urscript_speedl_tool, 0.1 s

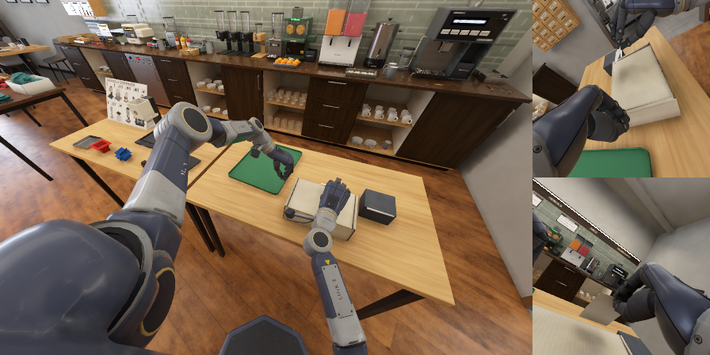R 235 480 428, 38 52 77, 29 -85 43, 0, tips 15 39 123, 21 49 125, 5 51 124, -12 46 121, -28 49 109. L 73 533 529, 8 99 -10, -99 9 14, 0, tips 15 -41 124, 21 -51 126, 4 -50 125, -12 -51 122, -28 -53 109. Base. Camera 680, 0 71 70, 100 0 0

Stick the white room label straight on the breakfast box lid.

speedl(in_tool([0.017, -0.005, 0.004, 0.00, 0.00, 0.00]), a=5) # right
rq_move(255) # right
set_thumb([0.000, 0.000, 0.000]) # right
set_index([0.000, 0.000, 0.000]) # right
set_middle([0.000, 0.000, 0.000]) # right
set_ring([0.000, 0.000, 0.000]) # right
set_little([0.000, 0.000, 0.000]) # right
speedl(in_tool([0.000, 0.000, 0.000, 0.00, 0.00, 0.00]), a=5) # left
rq_move(254) # left
set_thumb([0.000, 0.000, 0.000]) # left
set_index([0.000, 0.000, 0.000]) # left
set_middle([0.000, 0.000, 0.000]) # left
set_ring([0.000, 0.000, 0.000]) # left
set_little([0.000, 0.000, 0.000]) # left
set_base([0.000, 0.000, 0.00])
